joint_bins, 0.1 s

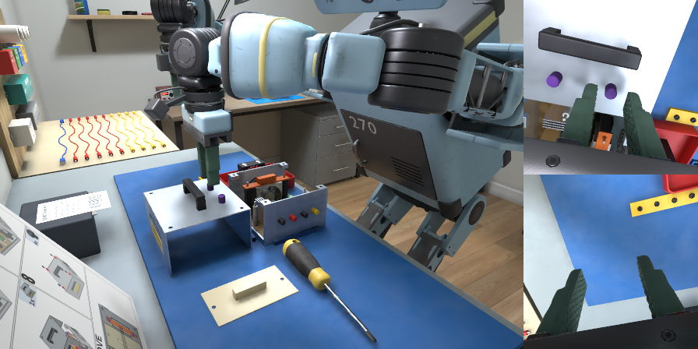R joints 138 38 -87 87 -76 105 -129, 548 -221 200, 0 0 -100, -1 100 0, 50. L joints 133 13 -95 70 -77 93 -123, 587 54 123, 0 0 -100, 0 -100 0, 27. Torso joints 358. Base. Camera 768 583 365, -44 -80 -40, -88 48 -1

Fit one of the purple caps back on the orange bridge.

129 128 128 128 128 129 128 115 129 128 124 129 130 125 128 62 127 128 128 128
